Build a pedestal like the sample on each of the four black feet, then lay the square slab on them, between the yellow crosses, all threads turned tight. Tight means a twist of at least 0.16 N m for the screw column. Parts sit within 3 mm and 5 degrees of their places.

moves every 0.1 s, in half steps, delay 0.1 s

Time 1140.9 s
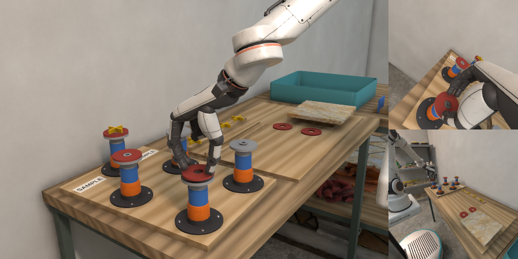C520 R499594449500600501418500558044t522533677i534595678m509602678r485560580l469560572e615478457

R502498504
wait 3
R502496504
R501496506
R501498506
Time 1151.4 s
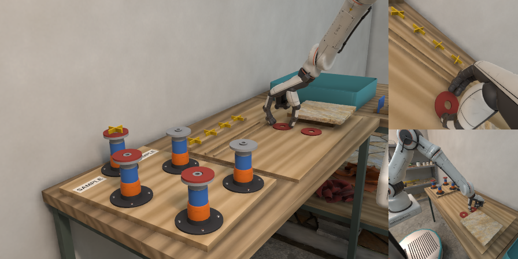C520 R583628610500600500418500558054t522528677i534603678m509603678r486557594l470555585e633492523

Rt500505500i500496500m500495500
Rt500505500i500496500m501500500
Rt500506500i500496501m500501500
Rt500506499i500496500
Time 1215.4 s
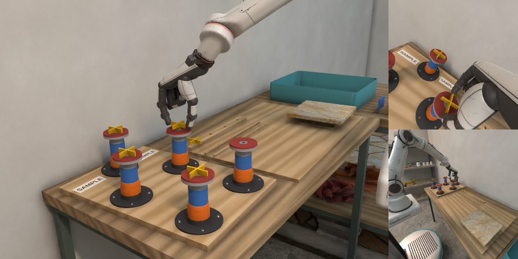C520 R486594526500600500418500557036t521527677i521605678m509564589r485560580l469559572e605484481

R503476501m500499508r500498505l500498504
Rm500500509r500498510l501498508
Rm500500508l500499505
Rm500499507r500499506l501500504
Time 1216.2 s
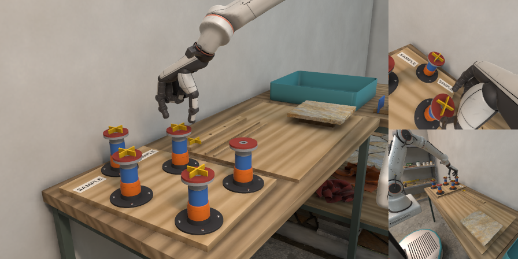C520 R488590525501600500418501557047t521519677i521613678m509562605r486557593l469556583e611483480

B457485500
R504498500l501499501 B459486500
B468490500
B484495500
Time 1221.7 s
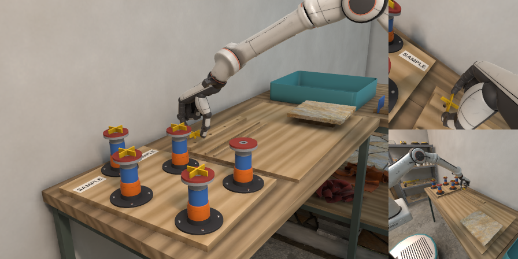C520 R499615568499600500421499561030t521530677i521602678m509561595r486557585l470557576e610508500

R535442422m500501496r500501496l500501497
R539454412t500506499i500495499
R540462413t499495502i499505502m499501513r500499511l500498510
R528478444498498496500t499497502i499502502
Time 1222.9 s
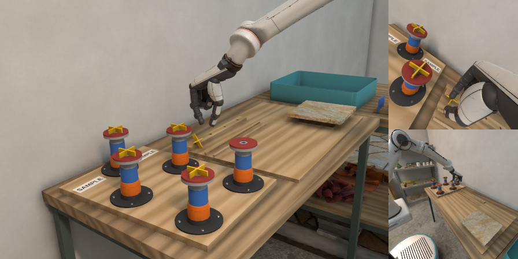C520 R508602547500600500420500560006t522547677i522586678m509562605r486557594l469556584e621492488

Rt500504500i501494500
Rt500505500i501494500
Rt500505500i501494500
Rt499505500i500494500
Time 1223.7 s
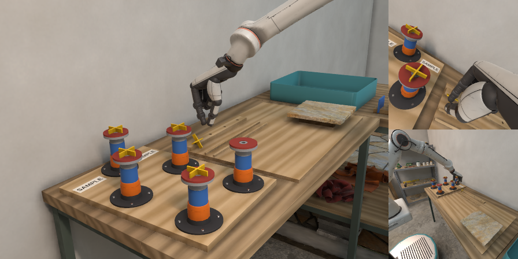C520 R508601548491599486433505574004t522548677i522586679m509562605r486557594l470556584e622492491

R512498523435590526500t500491500
R512504521434590524500
R512508516437588522500
R512510514438588519500
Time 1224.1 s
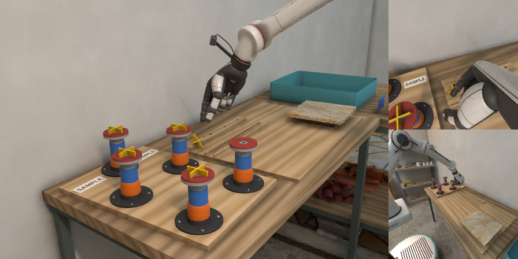C520 R508601551452578460489540591021t521537677i522596678m509562606r486557594l470556584e624492495

R512514510436590518500
R512518510435592517500
R508520507436590514500
R504522504435586512500
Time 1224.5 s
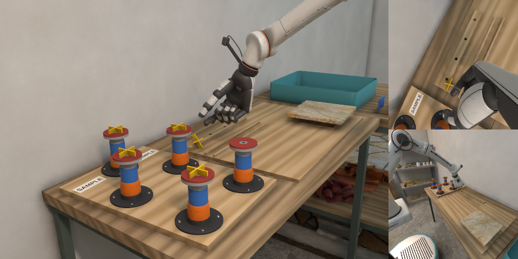C520 R508603554418551475533579552021t521537677i522596678m509562606r486557594l470556584e624493497

R504526503434588510500
R502524504433588509500
R499524503432588507500
R497528504432586507500
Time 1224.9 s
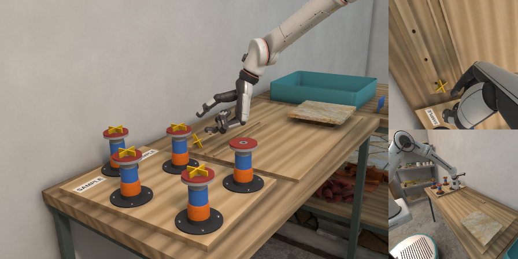C520 R508608557410541513538591480021t521537677i522596678m509562606r486557594l470556584e622496499

R496530504429586506500
R495532507428584504500
R495528507435574503500
R496516506462542503500
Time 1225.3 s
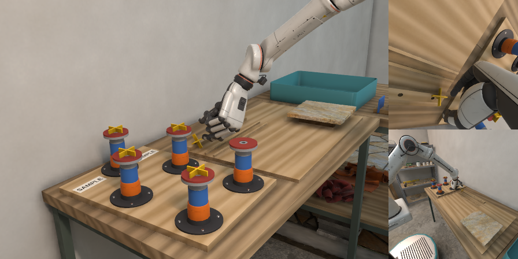C520 R507616560429554544501564423021t521537677i522596678m509562606r486557594l470556584e618501503

hold
R503498501
hold
hold
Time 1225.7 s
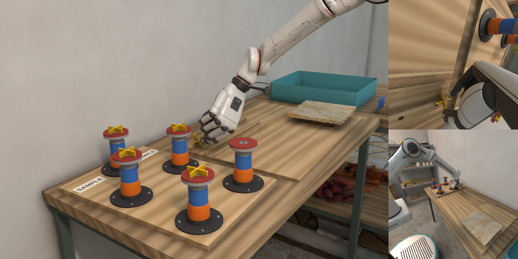C520 R507617561433558546491555417021t521537677i522596678m509562606r486557594l470556584e618502504

R500500500500500500500
R491516504499500498500
R483532511500500496500
R479536512
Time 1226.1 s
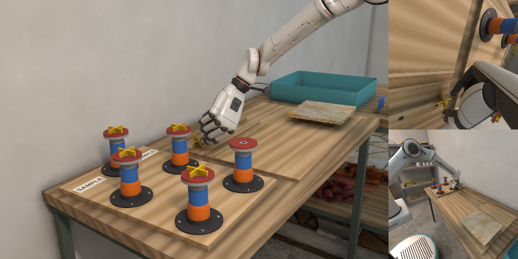C520 R506620561434559546491555417021t521537677i522596678m509562606r486557594l470556584e615506505

R483524511
R490512507
R496504504
hold
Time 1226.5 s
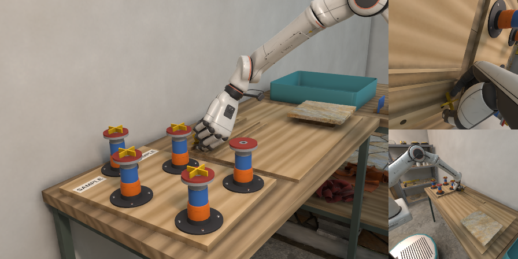C520 R502625564435560546492555417021t521537677i522596678m509562606r486557594l470556584e613511507

hold
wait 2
Rt500504500i500498500
Rt500507500i500496500
hold
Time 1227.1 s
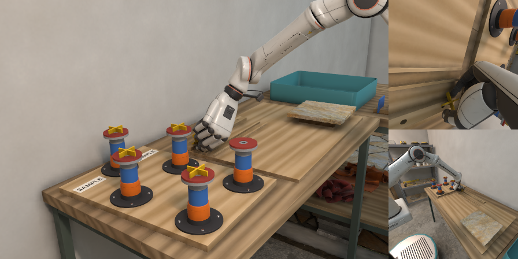C520 R502625564435560546492555417019t522538677i522595678m509562605r486557594l470556584e613510507

Rt500505500i500496500
Rt500505500i500496500
Ri500496500
Rt500505500i500496500
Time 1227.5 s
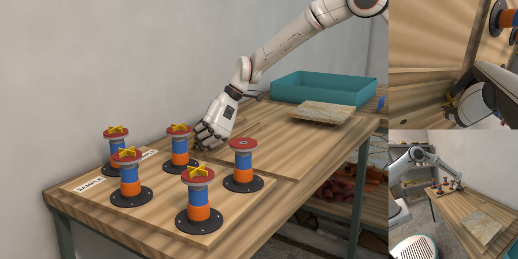C520 R502625564434560546492555417009t522546677i522591678m509562605r486557594l470556584e613510507

Rt500505500i500495500
Rt500505500i500495500
Rt500505500i500495500
Rt500501500i500499500
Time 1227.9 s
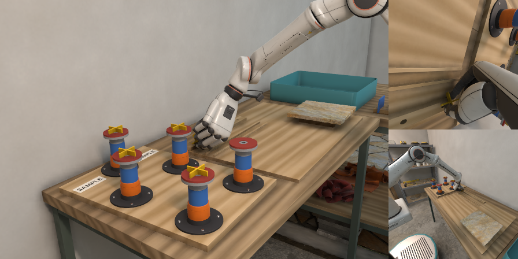C520 R502625564434560546492555417002t522551677i522586678m509562605r486557594l470556584e613510507

Rt500504499i500496499m500500499r500501499l501500499
Rt500506498i501494498m500499495r500500496l501501496
hold
Rt500508498i501493498m500500495r500500496l501501496
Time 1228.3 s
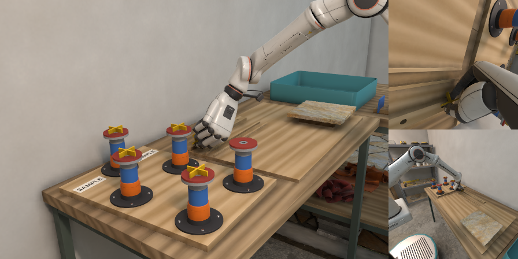C520 R502625564434560546492555417000t521552677i522584678m509562603r486557591l470556582e613510507

Rt501506499i501495499m500500495r500500496l500501497
Rr500500496l500500497
Rt501505498m500500496r499501496l500500497
Rm500501496l500501497
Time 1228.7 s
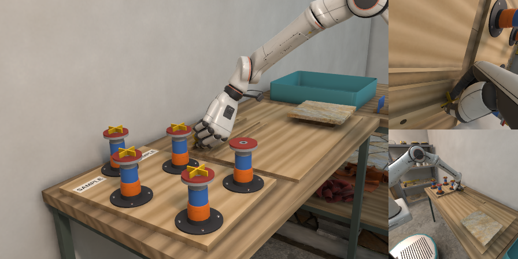C520 R502625564434560546492555417000t521552677i523584678m509562597r486557587l470557578e613510507

R503496501
R502480499r500502498
R504460498502496499500
R509450496509480496500
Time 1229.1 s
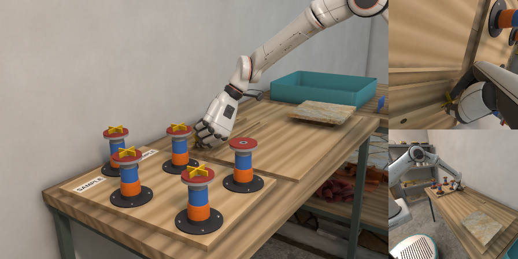C520 R502623564434560546492556417000t521552676i523584678m509563594r486558584l469558576e614508506

R516452497518464491500
R518452496520460490500t501507498i500493498m500500499r500501499
R521452492520462490500t501508498m500500497r499501498l500501498
R524454490522458491500t501509497i501491497r499501497
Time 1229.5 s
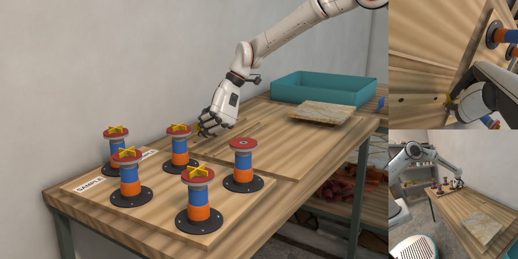C520 R505612562427558536516565426000t521553676i522583678m509563593r486560583l469558575e617503504

R526458489522456491500t502510497i502491497m500501497r500501497l500501498
R530460488520458490500t502511497i502489497r500501498
R530462485517462489500
R532464484520460490500t501511497m500500499
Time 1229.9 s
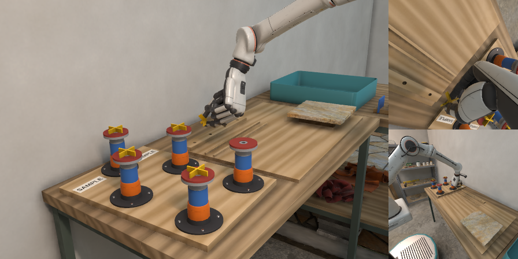C520 R511603559421559520541574446000t522553676i523583678m509564590r486561580l469559573e621498501

R532466484522458489500
R534466483520458490500
R533468481518460491500
R534468479520458490500
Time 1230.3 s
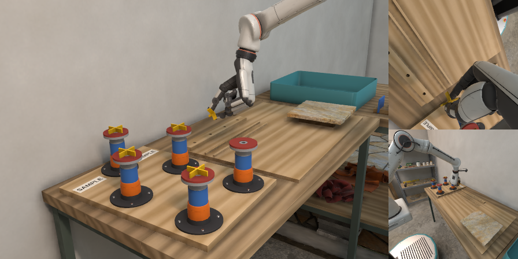C520 R518596554422562504559576473000t522553676i523583678m509564589r486561580l469559573e626492497

R533468477521458488500
R531468476519458488500
R526470472517460489500
R524472468519460488500
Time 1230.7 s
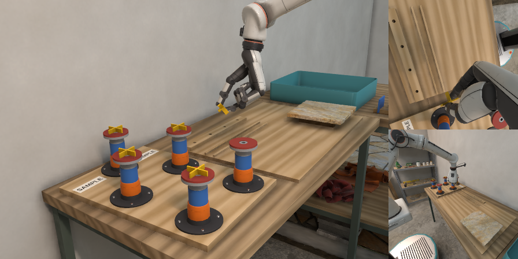C520 R525590549427568489568573504000t522553676i523583678m509564589r486561580l469559573e630487492

R522476463521458488500
R518478460520458490500
R514480455517460489500
R511482454519460488500
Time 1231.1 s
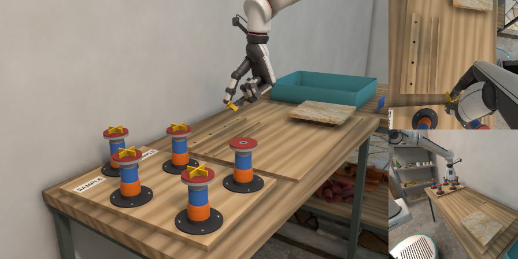C520 R529585540438575478567565536000t522554676i523583678m509564589r486561580l469559573e634483485

R506486453519460488500
R502490450519460488500
R502492450519462488500
R499492449519462488500
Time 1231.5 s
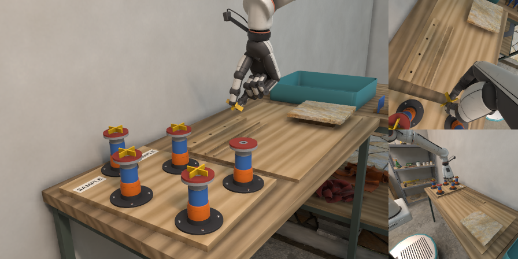C520 R531583529453584473557553563000t522554676i523583678m509564589r486561580l469559573e635480479

R499494449519460488500
R499494449519462488500
R500494446519464488500
R500494446519464488500
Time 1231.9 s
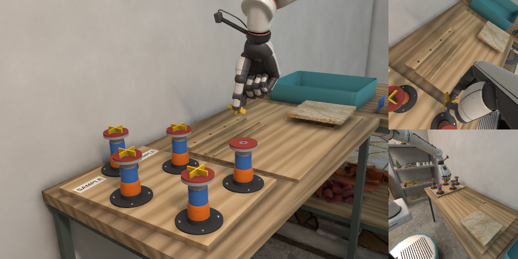C520 R531582518469591474539537584000t522554676i523583678m509564589r486561580l469559573e637479473

R498494447520462486500
R498496445522460485500t502509498i501491497l500500499
R498498447521462488500t502510497i501489496
R501504448519466488500
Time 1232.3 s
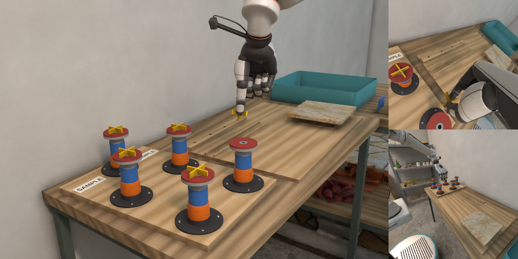C520 R531582507486597482515520597000t522553677i523583678m509564589r486561580l468559572e637478468

R501510448519468488500t501509497i501491497l501500500
R501520453522466489500t501510497i501490497
R502528459522466489500t501509497i501491497
R503538470512480492500t501508498i501492498
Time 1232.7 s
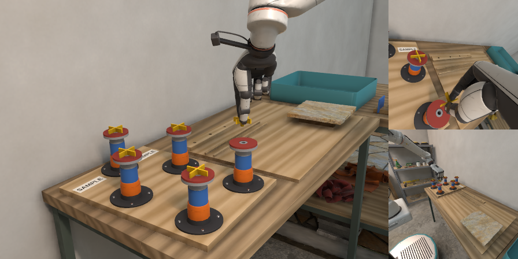C520 R531585497498600496489503599000t522553676i522583678m509564589r486561580l469559572e636478463

R501540484504494498500t501507498i501493498
R503526496t501506498i501494498
R504506500t501504499i501496498m500499501r500500501l501499501
Rt501505498i501495498m500499502r500500502l501499502
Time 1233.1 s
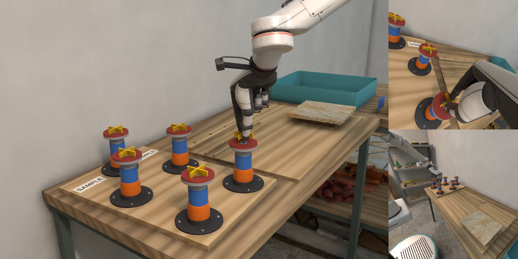C520 R532592494501600500484500599000t522553676i522583678m509564589r486561580l469559572e633480462

Rt501504499i500496499m500499503r500499502
Rr500499502l501499502
Rm500500502
hold
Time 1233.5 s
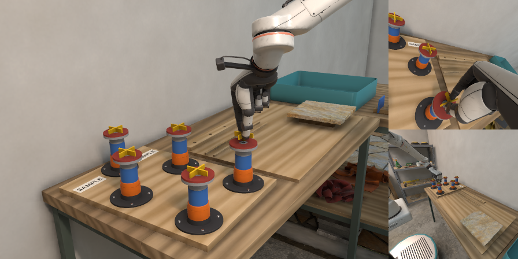C520 R532592494500600500484500599000t522553676i522583678m509563592r486560583l469558575e634479462

R504498503
hold
hold
hold
R504498500503500501500
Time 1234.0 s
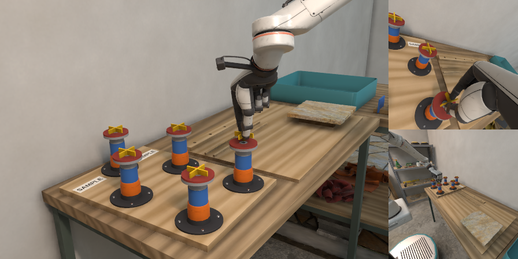C520 R532592494500600500484500599000t522553676i522583678m509563593r486560583l469558575e634479462

R503500496509500505500
R502504495510500506500
R503508496506500504500
R503508501
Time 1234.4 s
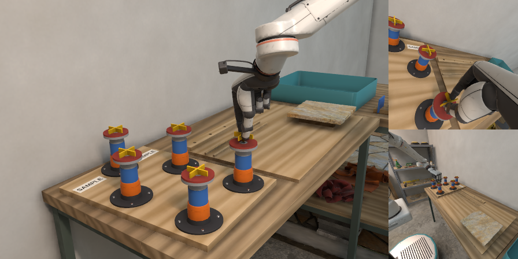C520 R531593493497600506484494599000t522553676i522583678m509563593r486560583l469558575e634480461

R503504501
R503502501
R503502501
R503502501
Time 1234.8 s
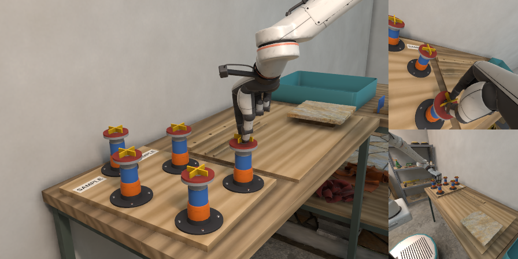C520 R531594493497600506484494599000t522553676i522583678m509563593r486560583l469558575e633480461

R504504503
hold
R503500501
hold
